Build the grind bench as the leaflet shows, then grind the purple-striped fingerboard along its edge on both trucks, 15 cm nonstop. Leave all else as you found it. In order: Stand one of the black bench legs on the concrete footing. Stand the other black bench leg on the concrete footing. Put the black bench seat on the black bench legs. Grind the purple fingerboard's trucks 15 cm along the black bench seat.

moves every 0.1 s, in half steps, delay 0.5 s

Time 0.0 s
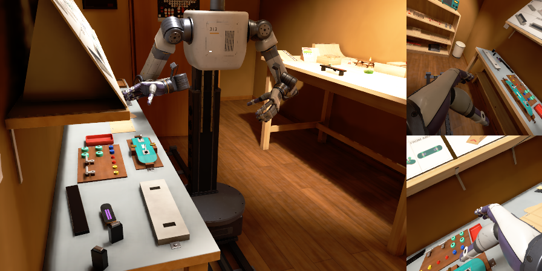C521 R428594592460541418408481535096t515488623i521606624m504606625r487607622l472604602e420600684 L550600584413547487480489597096t515512623i521394624m504394625r487393622l472396602e608603689

hold
R501498498
R501494494495498501500
R503482483487494502500
R507470472477488503500e493498492
R513456461468484507500e493500489
R519442455460478509500e490500485
R526430450454472508500e485498478
R537418447448466510500e483498474
R550410448445460512500e482496471
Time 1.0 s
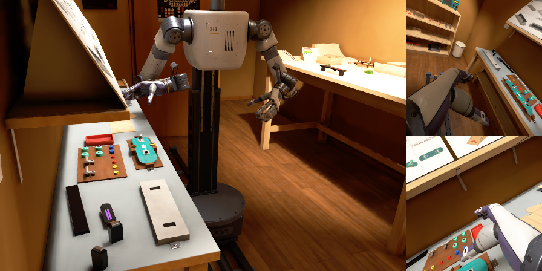C521 R428593591461537416408482534096t515488623i521606624m504606625r487607622l472604602e419599683 L550600584413547487480489597096t515512623i521394624m504394625r487393622l472396602e608603689

R563404453444452514500e480494470
R578402460444444514500e477492468
R591404469444436517500e474492465
R603412481450430520500e473490462
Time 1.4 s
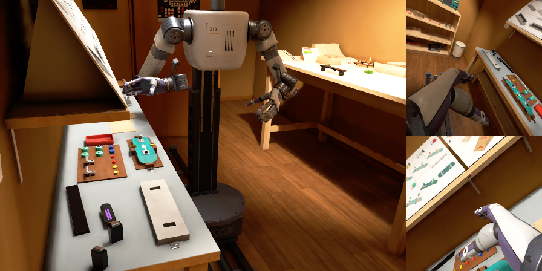C521 R431583583470517406405484527096t515488623i521606624m504606625r487607622l472604602e417600680 L550600584413547487480489597096t515512623i521394624m504394625r487393622l472396602e608603689

R613426491458426525500e472488461
R624442501467422530500e471484458
R627464508477422533500e471482458
R622486512488424537500e472480456
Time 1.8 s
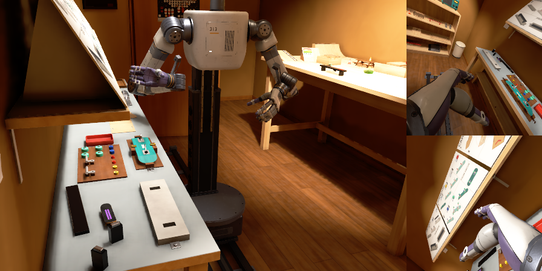C521 R443563572499478402402482505096t515488623i521606624m504606625r487607622l472604602e414599673 L550600583413547487480489597096t515512623i521394624m504394625r487393622l472396602e608603689

R615510513499430543500e471478458
R602532510508436546500e471478458
R588550504516446548500e474478460
R568566497524456551500e476476461
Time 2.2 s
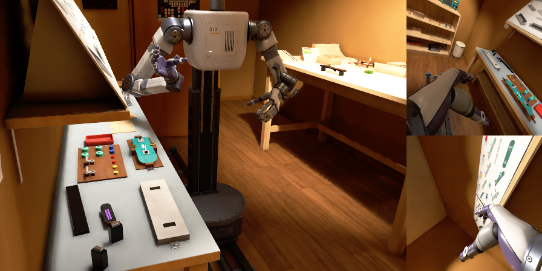C521 R470544570553452430416461463096t515488623i521606624m504606625r487607622l472604602e409597665 L550600583413547487480489597096t515512623i521394624m504394625r487393622l472396602e608603689

R550574489531468550500e477474464
R530578480534478549500e478474467
R514576476533488547500e481476469
R497574468531498543500e484478472
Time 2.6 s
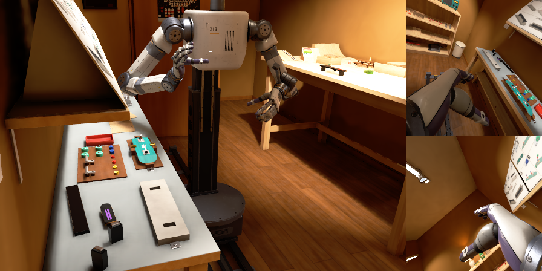C521 R492544573587467463450443435096t515488623i521606624m504606625r487607622l472604602e404594657 L550600583413547487480489597096t515512623i521394624m504394625r487393622l472396602e608603689

R486566464529506537500e486482476
R479556465527510534500e488482477
R473546466523514529500e490484481
R472538468518516524500e493486484
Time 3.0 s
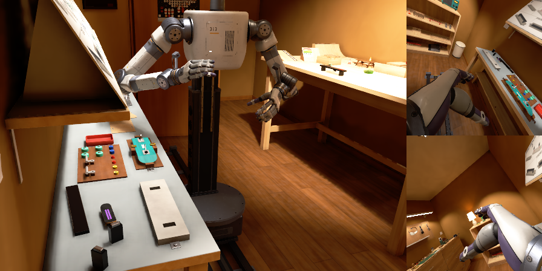C521 R506560572599507489494449414096t515488623i521606624m504606625r487607622l472604602e399589649 L550600583413547487480489597096t515512623i521394624m504394625r487393622l472396602e608603689

R474530473515514518500e494490487
R479520481511512513500e496492491
R485514487508508509500
R492506493
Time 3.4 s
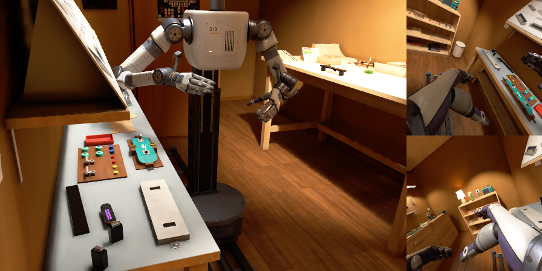C521 R504575566593535492504468405096t515488623i521606624m504606625r487607622l472604602e396585644 L550600583413547487480489597096t515512623i521394624m504394625r487393622l472396602e608603689

R498504496501502503500
hold
hold
hold
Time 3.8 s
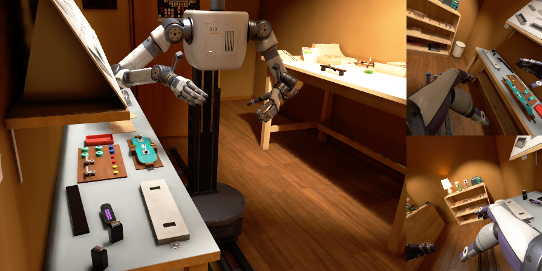C521 R498582560587548488498479402096t515488623i521606624m504606625r487607622l472604602e394582641 L550600583413547487480489597096t515512623i521394624m504394625r487393622l472396602e608603689

hold
B502500498
B506500495
B510500492
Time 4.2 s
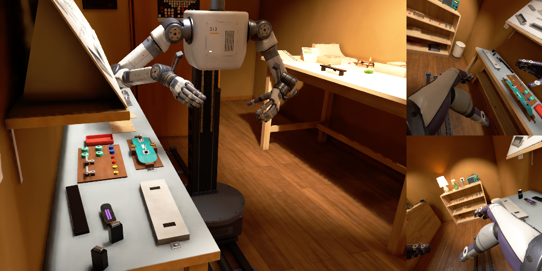C521 R497583559585551487497481402096t515488623i521606624m504606625r487607622l472604602e395582641 L550600583413547487480489597096t515512623i521394624m504394625r487393622l472396602e608603689

B513500489
B517501486
R500500500 B520501483
B524500480
B527501477
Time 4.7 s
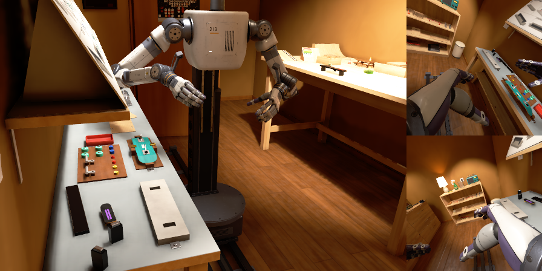C521 R496583558585551487496481402096t515488623i521606624m504606625r487607622l472604602e395582641 L550600583413547487480490597096t515512623i521394624m504394625r487393622l472396602e609603688

B531503475
B535504472
B538504470
B541505468
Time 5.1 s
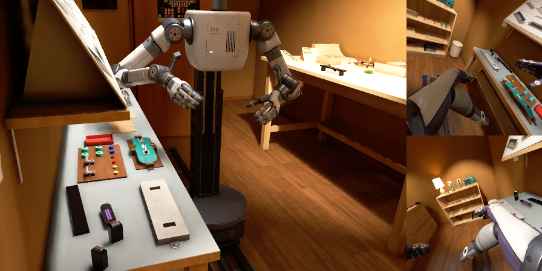C521 R494583552585551483492481402096t515488623i521606624m504606625r487607622l472604602e395582639 L548600574412547491484489598096t515512623i521394624m504394625r487393622l472396602e611603677

B544507465
B548509463
B551511461
B553513460
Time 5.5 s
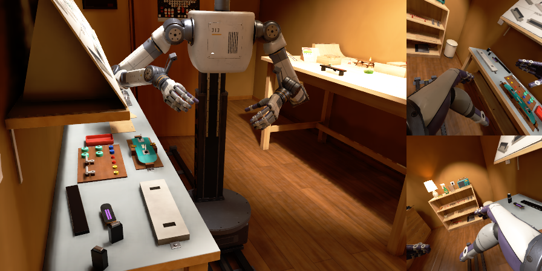C521 R488583541583551477484481403096t515488623i521606624m504606625r487607622l472604602e396582635 L543600559412547498492489599096t515512623i521394624m504394625r487393622l472396602e615603656

B556515457
B559518455
B560521454
B561524454
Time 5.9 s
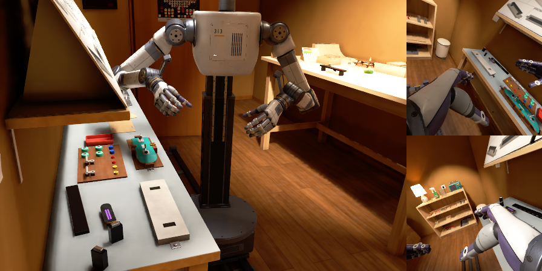C521 R480583526580550468474481405096t515488623i521606624m504606625r487607622l472604602e400582629 L537600538412547507503489599096t515512623i521394624m504394625r487393622l472396602e619603627

B563527452
B563530451
B563533451
B563536450
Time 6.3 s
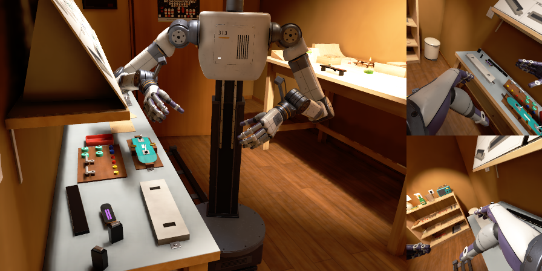C521 R474583510576551459464481409096t515488623i521606624m504606625r487607622l472604602e406582621 L532600516413547517514489598096t515512623i521394624m504394625r487393622l472396602e623603590

B562539450
B562541449
R500500500 B561544449
B558547449
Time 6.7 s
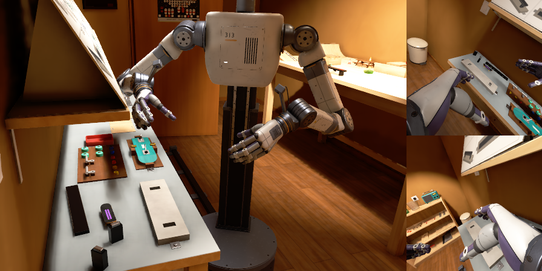C521 R466583489568551447449481416096t515488623i521606624m504606625r487607622l472604602e416582611 L524600485417547531530489595096t515512623i521394624m504394625r487393622l472396602e626603549

B556548449
B553550449
B549551451
B547551452
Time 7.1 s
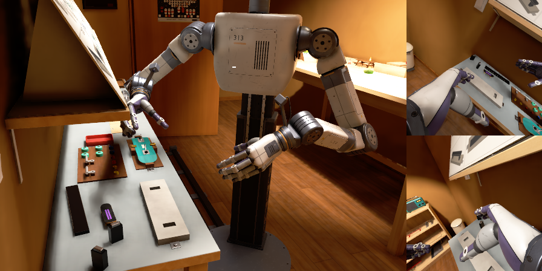C521 R461583473561551439438481424096t515488623i521606624m504606625r487607622l472604602e430582599 L518600461422547542542489590096t515512623i521394624m504394625r487393622l472396602e628603505

B545552452
B540551453
B537551454
B533549457
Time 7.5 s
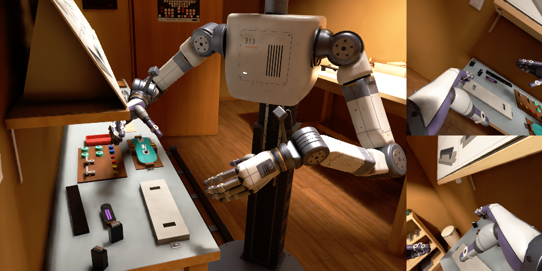C521 R457583455549551429426481436096t515488623i521606624m504606625r487607622l472604602e447582586 L511600433431547555558489581096t515512623i521394624m504394625r487393622l472396602e628603462

B530548458
B527546460
B524545461
B521543462
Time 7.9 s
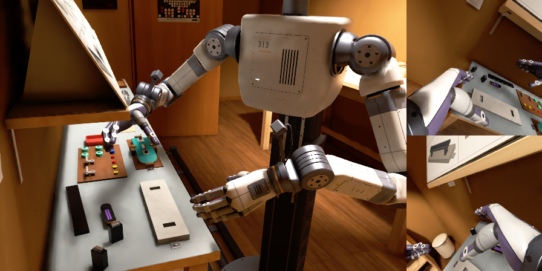C521 R455583443538551422417481447096t515488623i521606624m504606625r487607622l472604602e465582574 L505600413440547565569489572096t515512623i521394624m504394625r487393622l472396602e626603425

B519540465
B516538468
B513535470
B512531472
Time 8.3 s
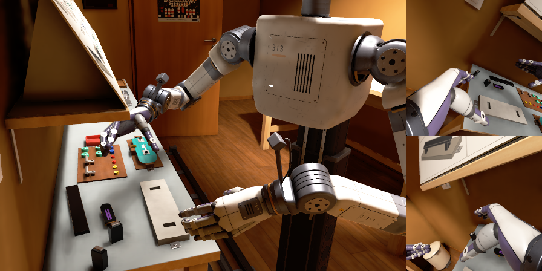C521 R456583434527551418411481459096t515488623i521606624m504606625r487607622l472604602e483582563 L502600398449547572578489562096t515512623i521394624m504394625r487393622l472396602e623603394

B510528475
B508525478
B507522480
B505519483
